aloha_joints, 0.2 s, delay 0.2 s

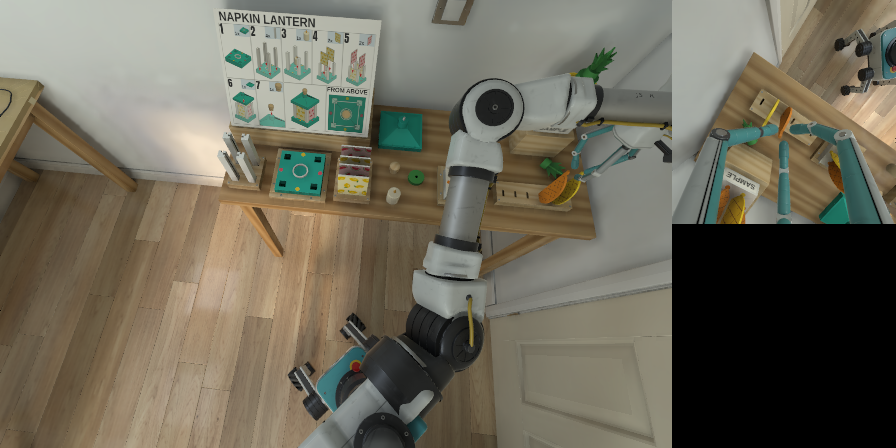R joints 135 41 62 92 65 94 -6, 94 -779 191, 0 1 -100, 70 72 1, 21, tips 0 -17 199, 14 8 199, -15 8 200. Torso joints 201. Base. Camera 192 -48 893, 27 -23 -93, -66 -75 0
[2.359, 0.708, 1.076, 1.605, 1.131, 1.639, -0.096, 0.12, 0.000, -0.017, 0.199, 0.014, 0.008, 0.199, -0.015, 0.008, 0.200, 0.201, 0.000, 0.000, 0.000]

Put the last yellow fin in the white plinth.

[2.320, 0.783, 1.189, 1.616, 1.196, 1.529, -0.066, 0.12, 0.000, -0.017, 0.199, 0.015, 0.009, 0.199, -0.015, 0.008, 0.200, 0.200, 0.000, 0.000, 0.000]
